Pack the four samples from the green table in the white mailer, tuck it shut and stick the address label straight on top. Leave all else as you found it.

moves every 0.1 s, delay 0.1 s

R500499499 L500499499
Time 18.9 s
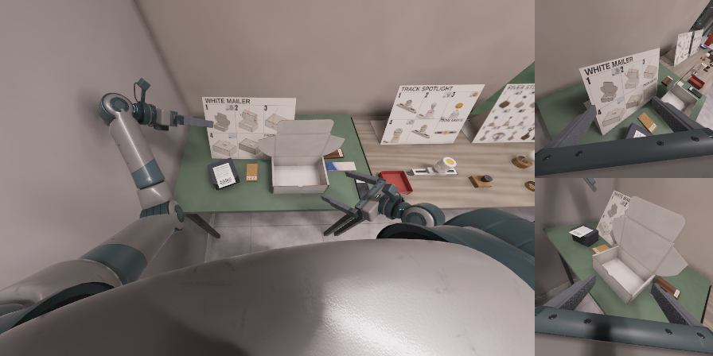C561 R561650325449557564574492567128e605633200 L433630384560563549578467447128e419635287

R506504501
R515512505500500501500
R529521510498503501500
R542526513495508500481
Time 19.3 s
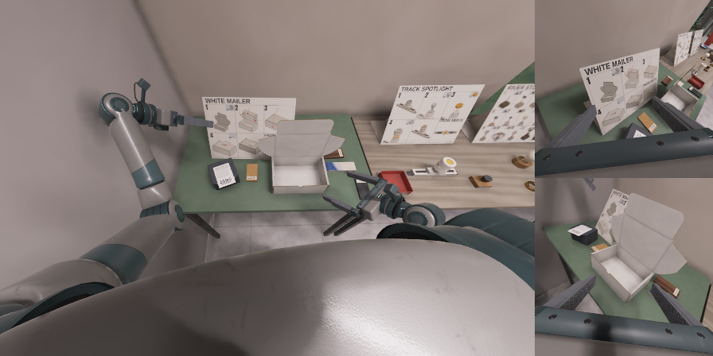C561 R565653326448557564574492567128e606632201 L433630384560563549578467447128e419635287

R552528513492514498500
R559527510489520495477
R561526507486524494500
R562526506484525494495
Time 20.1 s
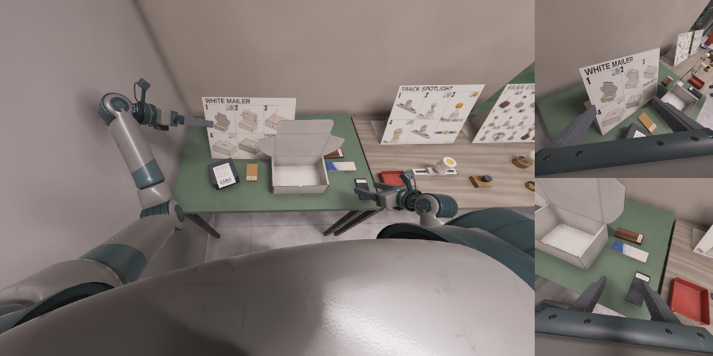C561 R604673333484579558596500527081e607636210 L433630384560563549578467447128e419635287

R527513500491511498500
R514506499
R504500499499502499500
hold
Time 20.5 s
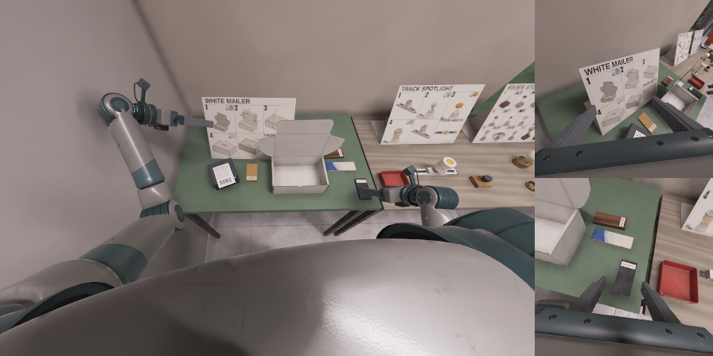C561 R614677334492585552599501515081e609637216 L433630384560563549578467447128e419635287

hold
hold
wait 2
R499498498
hold
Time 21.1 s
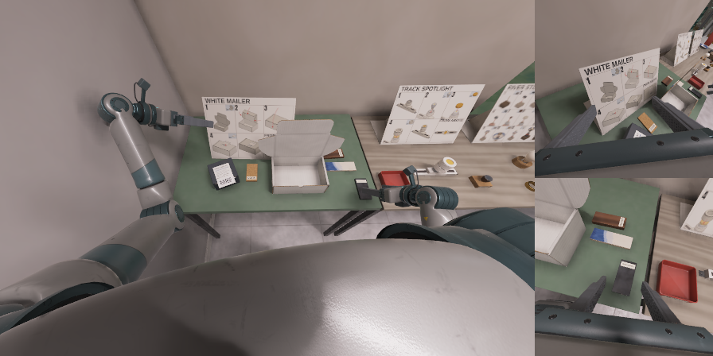C561 R614677334492585552599500514081e609638216 L433630384560563549578467447128e419635287

hold
R499499499
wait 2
R499507504500502500500
R499516509500504500500
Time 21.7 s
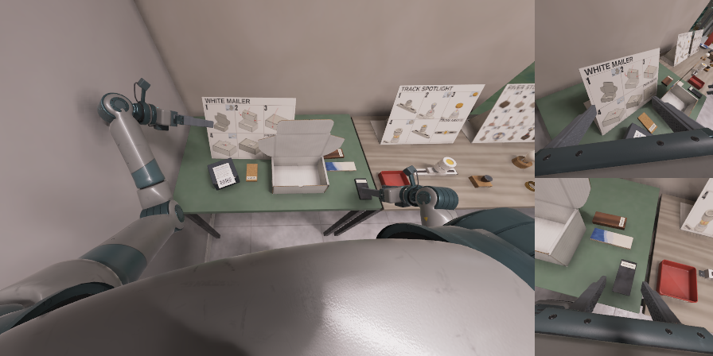C561 R614677334493585552599500514081e609638216 L433630384560563549578467447128e419635287

R499524514500505500500
R500526516500506500500
R499528516500506500500
R499527516500506500500
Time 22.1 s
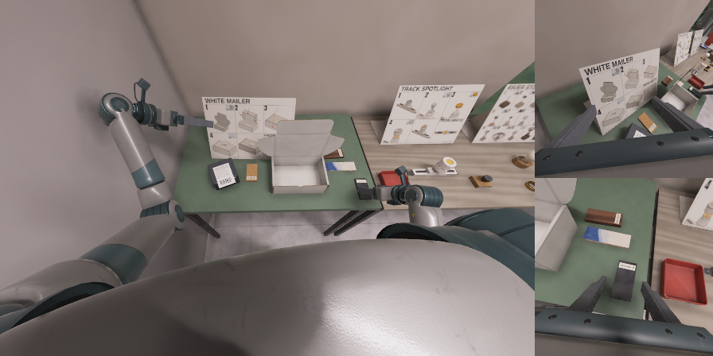C561 R613686339495585552600500508081e605641220 L433630384560563549578467447128e419635287

R499525514500506499500e481513517
R500520512500505499500e483511515
R499512507e488507510
hold
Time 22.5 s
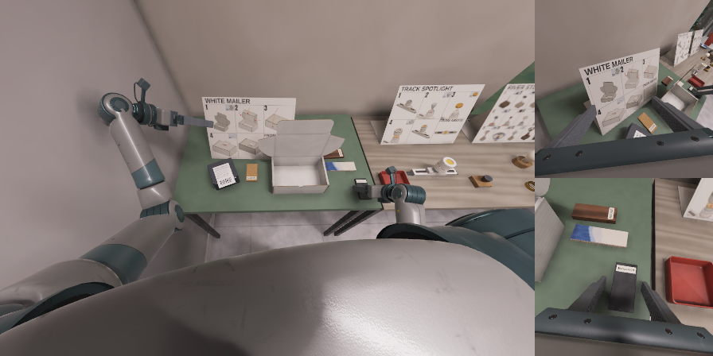C561 R613695344499585552600500502081e599646225 L433630384560563549578467447128e419635287

hold
R500499499500500500460
R500499499500500500460
R500499500500500500460
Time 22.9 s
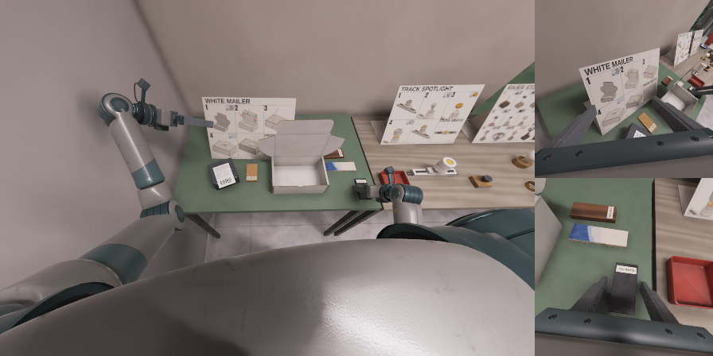C561 R613696344500585552600500501060e597646226 L433630384560563549578467447128e419636287

R500499500500500500490
R500499500501500500490
R500499499500500500490
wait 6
R496486500501499500500
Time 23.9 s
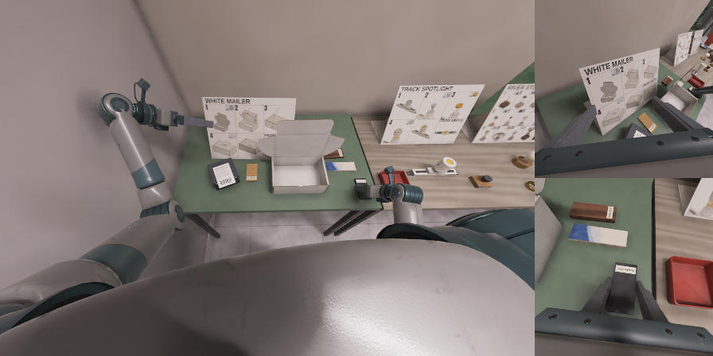C561 R613696344500585552600500501054e597646226 L433630384560563549578467447128e419635287

R490473501501496500500
R478460505501491500500
R465456506500485500500
R455457509500480500500
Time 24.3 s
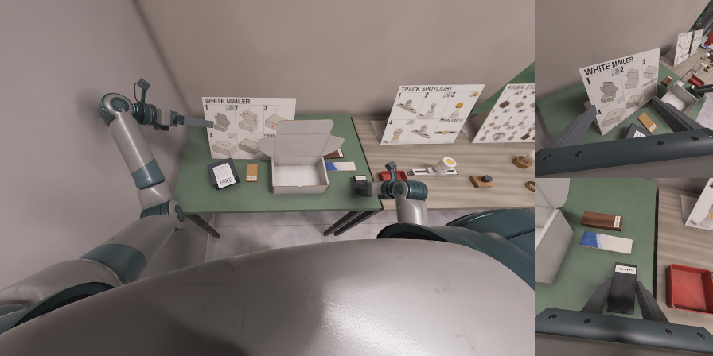C561 R609687345496585552600500508054e600645227 L433630384560563549578467447128e419636287

R447460510500477500500e521494525
R443465511500475501500e519496531
R440469511500474501500e517496535
R438474511500473501500e515496539
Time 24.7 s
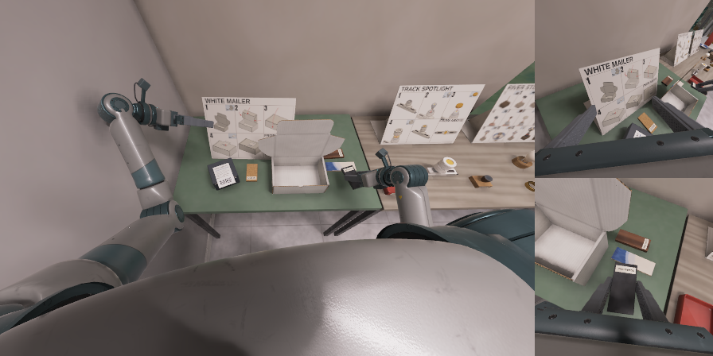C561 R590673349482585549594500534054e607643234 L433630384560563549578467447128e419635287

R436478510500472500500e511496543
R435484510500471500500e506497546
R434490510500470501500e500498548
R434496511500470501500e494500549
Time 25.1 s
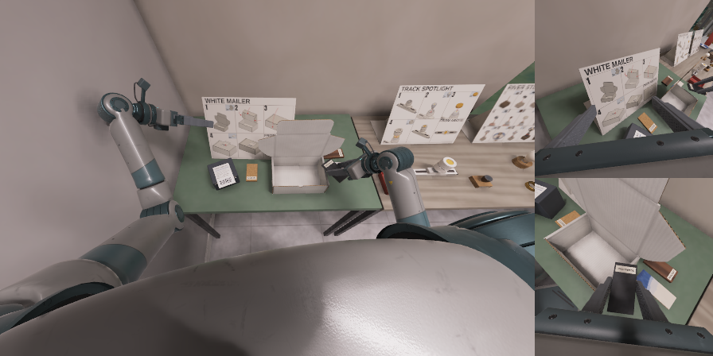C561 R568667353468586540577499564054e611642248 L433630384560563549578467447128e419635287

R434500510500471501500
R436504510501471501500
R440506509501473501500
R450506507501477501500e481501539
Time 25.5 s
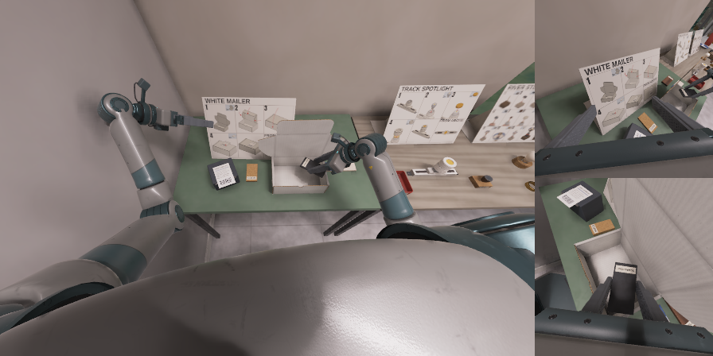C561 R546668357455586526550500587054e608642265 L433630384560563549578467447128e419636286

R461505505500483500500
R477503502500490500500
R489500500
hold
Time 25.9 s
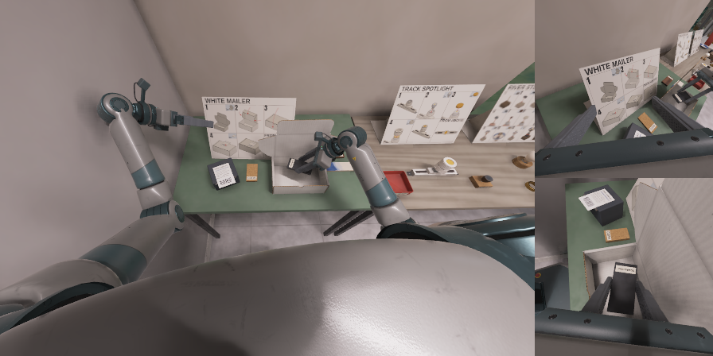C561 R533670358451586517532500595054e603642276 L433630384560563549578467447128e419635286

hold
hold
R500509499
R499520499
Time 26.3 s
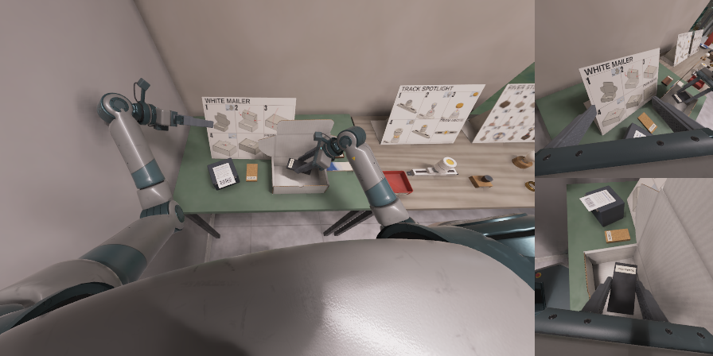C561 R533670359451585517532500595054e603642276 L433629384560563549578467447128e419636287

R499532498500499500500
R500538498e493507488
R500540499e491507488
R500540498e491507488
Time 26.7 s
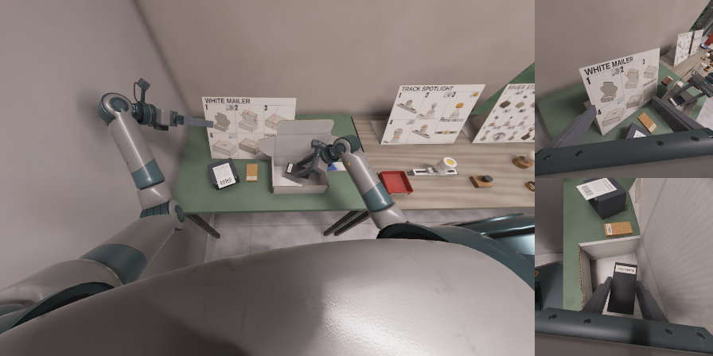C561 R533682358450585516531500595054e602643273 L433629384560563549578467447128e419635286

R499533499501500500500e493505492
R500526498501500500519e494504494
R500514499
hold
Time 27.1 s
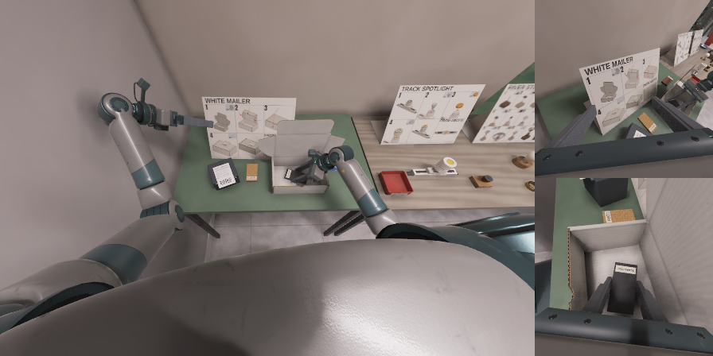C561 R533694358450585516531500595069e599645269 L433630384560563549578467447128e419636286

hold
hold
hold
R501485498 L510493502503502497500
R503470497 L523487505505504493500
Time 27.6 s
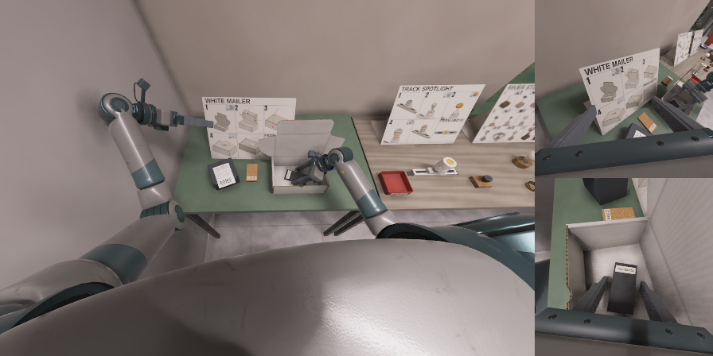C561 R533694358450585516531500595073e599646269 L433630384560563549578467447128e419636287

R505452496500501500500 L537481508507505491500
R506443493500503501500e511493508 L545477510506505492500
R504443488500507502500e507496501 L547474509502502498500
R502450481500509502500e505499493 L543473507497499504500
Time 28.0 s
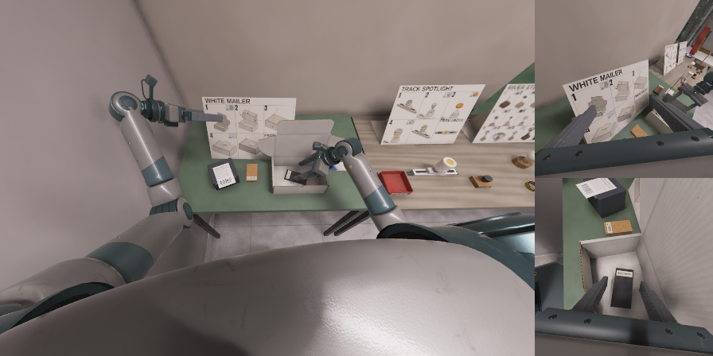C561 R534678357450585518533499594073e603644271 L446623387569554549571464440128e426635289

R502465470500505501500e508499484 L531476502495495508500
R503478461500499500500e513498479 L520479498494494508500
R504488458499494499500e516495480 L510487497
R503491463499492499500e515494486 L504493498498498502500
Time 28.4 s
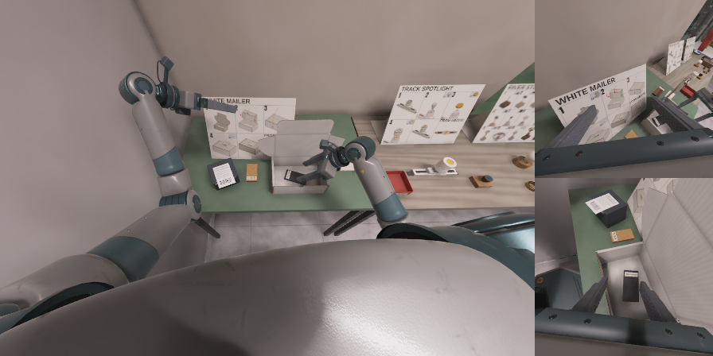C561 R535666346450584521538499593073e606643265 L457615389561562549577467446128e432631295

R501494476499493499500
R500497488
hold
hold
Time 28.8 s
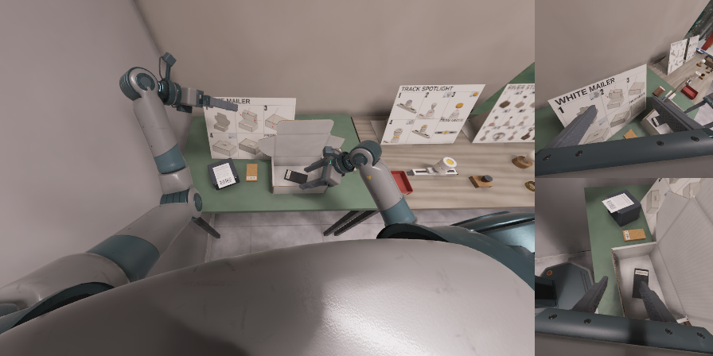C561 R536664339450585516531500595073e610641261 L458615389560563549578467447128e433630296

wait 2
L499499498
L499499497
L498498497
hold
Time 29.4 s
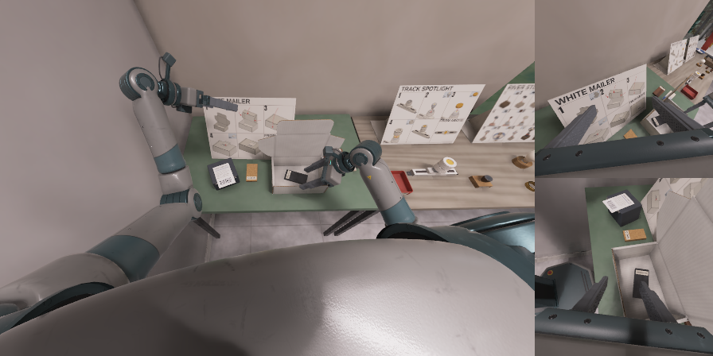C561 R536664339450585516531500595073e610641261 L458615389560563549578467447128e433630296

hold
hold
hold
B499496500
B498489500
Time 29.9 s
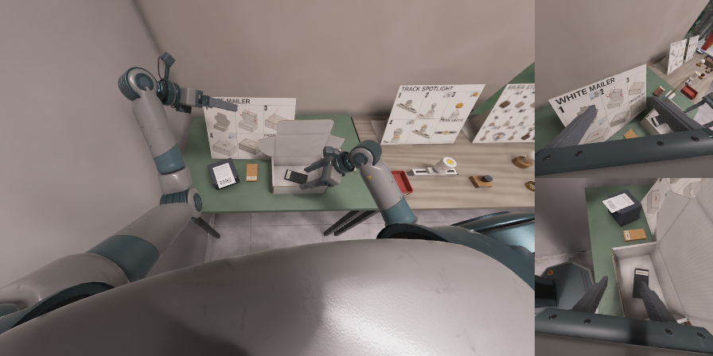C561 R536664339450585516531500595073e610641261 L457614388560563549578467447128e433630296

L501499498 B496480500
B494471500
B492463500
B491456500
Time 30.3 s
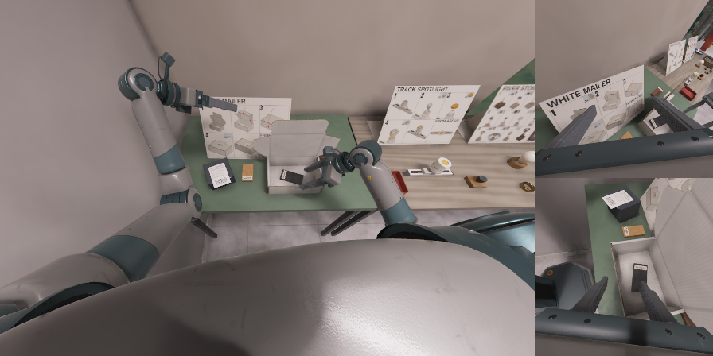C561 R537664339450585516531500595073e612641261 L458615388561563549578466447128e435631296

B489450500
B488445500
L501499499 B487440500
B487436500
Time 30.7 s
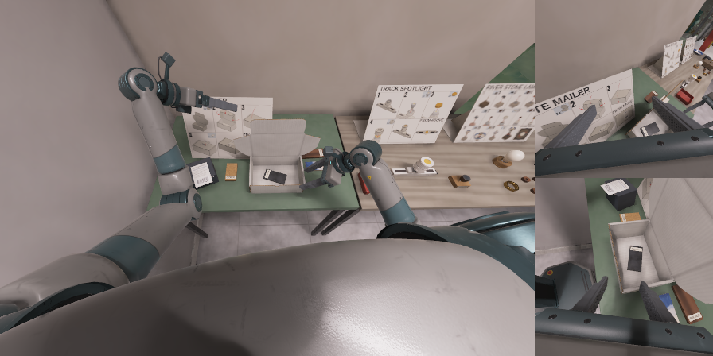C561 R536664339450585516531500595073e611641261 L458614388560563549578467447128e434631296

B486433500
B486431499
B485431499
B486432500
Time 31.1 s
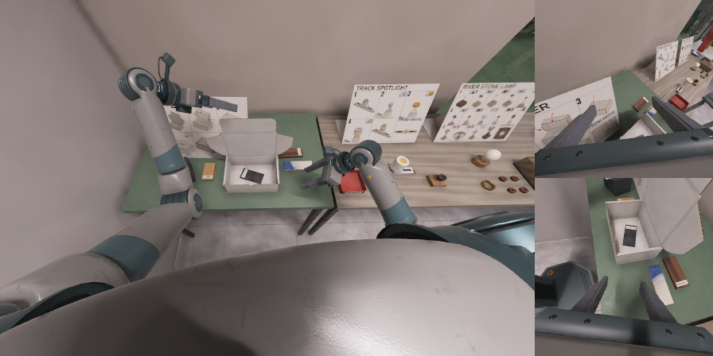C561 R536664339450585516531500595073e610641261 L458614388560563549578467447128e433631296

B486434500
B487437500
B487441500
B489446500
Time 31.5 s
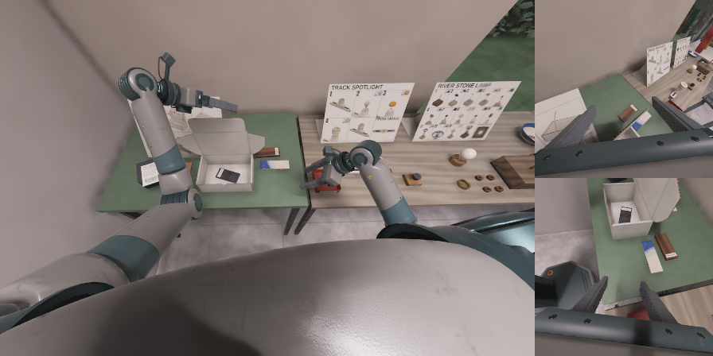C561 R536664339450585516531500595073e610641261 L457614388560563549578467447128e433631296

B490452500
B491459500
B493467500
B495475500
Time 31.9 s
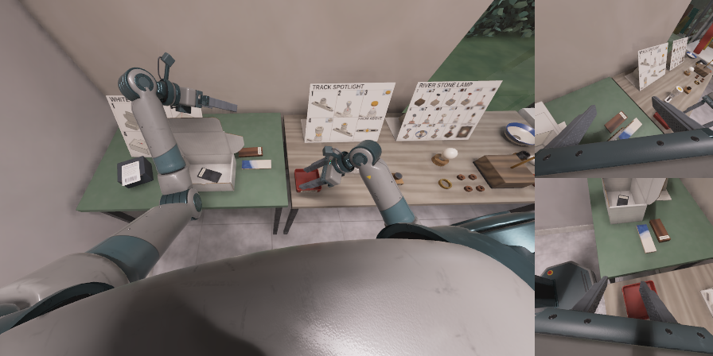C561 R536665339450585516531500595073e609641261 L457614388560563549578467447128e432631296

B496483500
B498492500
hold
hold
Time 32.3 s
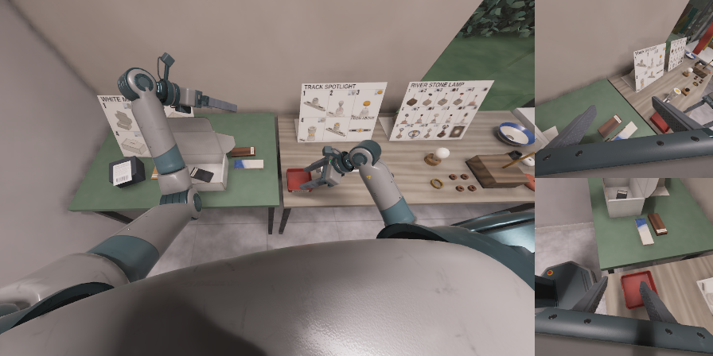C561 R535664339450585516531500595073e609641262 L457614388560563549578467447128e432631296

hold
hold
hold
hold
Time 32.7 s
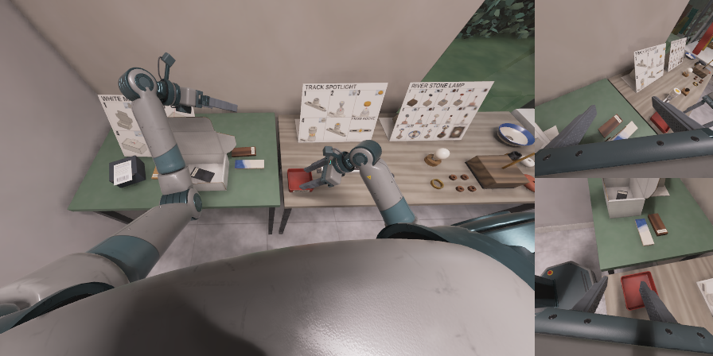C561 R536664339450585516531500595073e611641261 L458614388560563549578467447128e434631296

hold
hold
L495500500507498503496
L493500500513497507492
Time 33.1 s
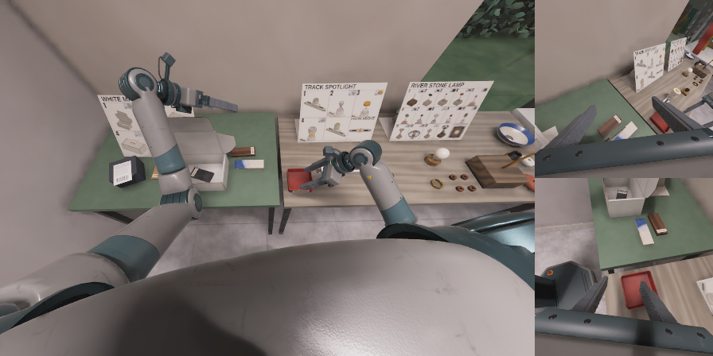C561 R536664339450585516531500595073e610641261 L458614388560563549578467447128e433631296

L490499499519496510500
L489497498522495512496
L488496495525494514500
L488496491527493517497
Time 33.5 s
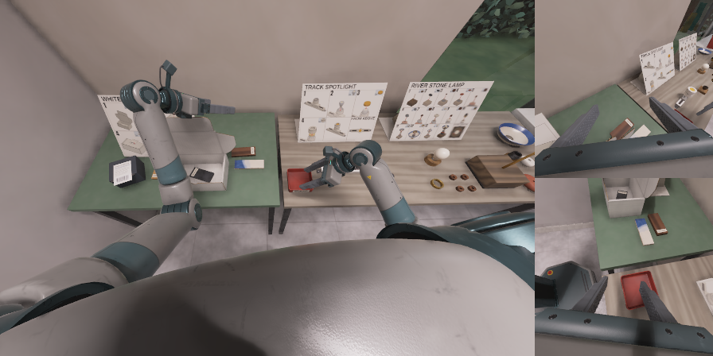C561 R536664339450585516531500595073e610641261 L455615388551558563583486446116e433636288

L486494485530492520500
L484492478534491524496e502533430
L481490469536489529500e503533417
L477490461536487533496e506529407
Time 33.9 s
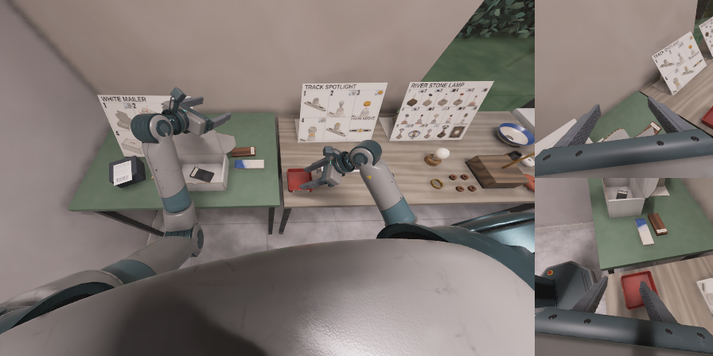C561 R536664339450585516531500595073e610641261 L450613384532541585586525456109e434647269

L470492458534485536500e508522406
L465496460531483539496e508514410
L463501465526483543500
L464504470522484546496
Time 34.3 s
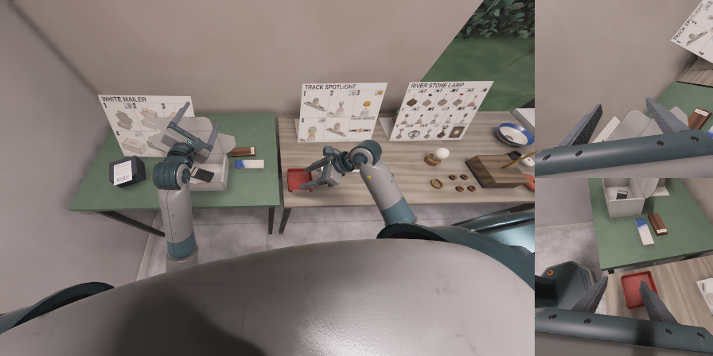C561 R536664339450585516531500595073e610641262 L440610372504510599569571490101e436656238

L467506476518486548500
L470507480515487550496
L474507484513489551500
L477507487511490551496
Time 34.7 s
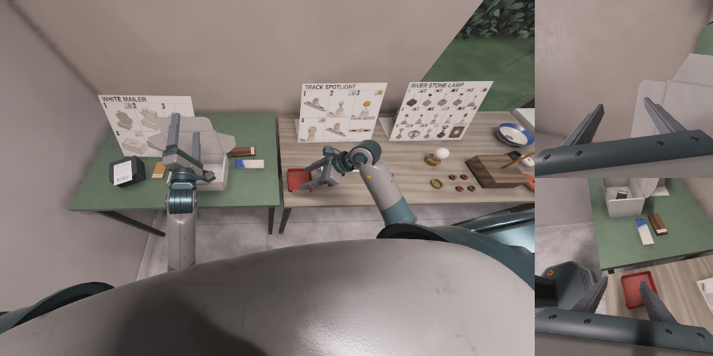C561 R536664339450585516531500595073e610641262 L428612362488483598517597519093e437656218

L481508491509492551500
L484508493508492551497
L486509494508493552500e493500501
L487509494508494552496e492500505
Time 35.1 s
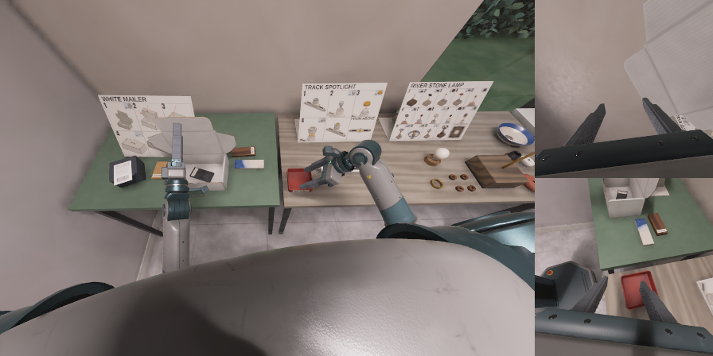C561 R536664339450585516531500595073e610641262 L421615359494465594454584528086e434656213

L488511495507494552500
L488512496507495551496
L488513497508495551500
L487514497508496552496
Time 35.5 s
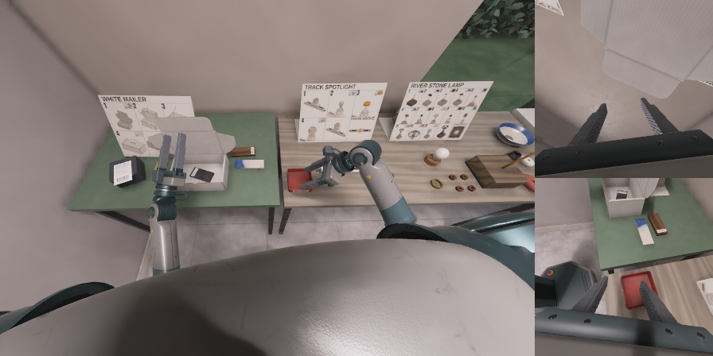C561 R536665339450585516531500595073e610641262 L417619357513459590411536529078e431656215

L487515497509496552500
L486517497509497552496e466495510
L485518498509498552500
L483521498509498552500
